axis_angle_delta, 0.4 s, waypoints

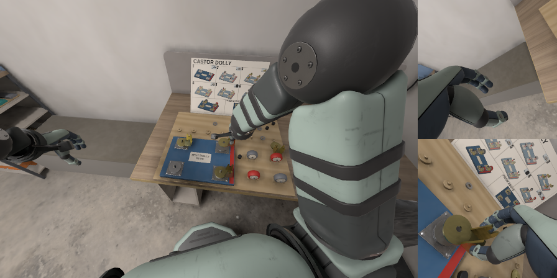R 475 -199 105, 0 -1 -100, 94 -34 0, 29, tips 13 18 105, 20 60 105, 5 60 105, -9 35 47. L 417 303 250, 0 0 -100, -98 -18 0, 45, tips 12 -10 105, 19 -68 105, 5 -68 106, -8 -34 55. Base. Camera 127 -15 594, 60 -14 -79, -22 -97 0

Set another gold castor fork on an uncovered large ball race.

right position: 0.1 0.1 -2.2; rotation: 0.91 -0.17 -0.38 2.0; gripper: 1.4; thumb: 0.3 3.1 -1.1; index: -0.2 -1.6 -0.4; middle: 0.0 -1.5 -0.6; ring: 0.0 0.0 0.1
left position: 0.0 0.0 0.0; gripper: 4.5; thumb: 0.0 0.1 0.0; index: 0.0 0.0 0.0; middle: 0.0 -0.1 0.0; ring: 0.0 0.0 0.0
base: 0.0 0.0 0.0
